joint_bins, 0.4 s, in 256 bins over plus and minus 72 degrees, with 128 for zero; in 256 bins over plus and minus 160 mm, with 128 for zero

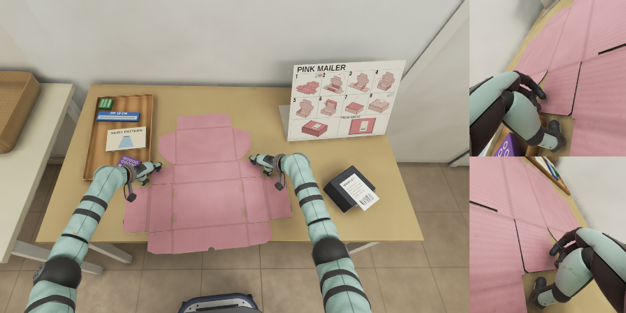R joints 44 21 -10 50 77 -64 -34, 624 -203 0, 10 10 -99, 70 70 14, 25, tips 12 14 90, 13 65 91, 5 37 63. L joints 48 30 -32 51 90 -52 -31, 624 196 0, 9 -9 -99, -70 70 -13, 24, tips 12 -14 90, 14 -65 91, 5 -37 63. Torso joints 282. Base. Camera 181 -32 897, 49 -8 -87, -10 -99 4

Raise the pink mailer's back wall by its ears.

128 127 127 130 127 128 131 84 130 127 128 128 128 128 128 128 128 128 128 127 130 126 128 131 83 130 129 128 128 128 128 128 128 128 128 128 128 128
